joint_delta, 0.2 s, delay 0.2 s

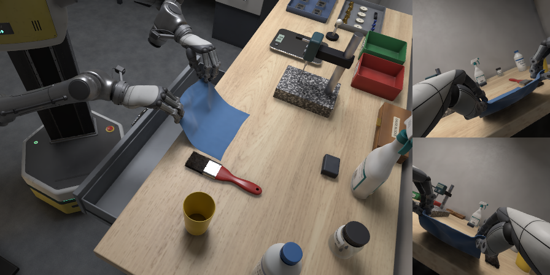R joints 70 -1 -54 77 -156 33 -133, 550 409 986, 21 65 -73, 50 57 65, 0, tips 18 49 131, 25 61 135, 6 62 134, -11 61 131. L joints -36 55 20 144 0 -57 80, 424 538 986, 60 9 -79, -63 -55 -55, 0, tips 18 -47 132, 25 -60 136, 6 -62 133, -11 -60 130. Torso joints 664. Camera 1122 248 1618, -57 27 -78, 32 94 9

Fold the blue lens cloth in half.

R585499547465629592470500t500508497i499491496m500499500r500499500 L291741760498784488692500t500490496i498510496m500500500r500499501 T498
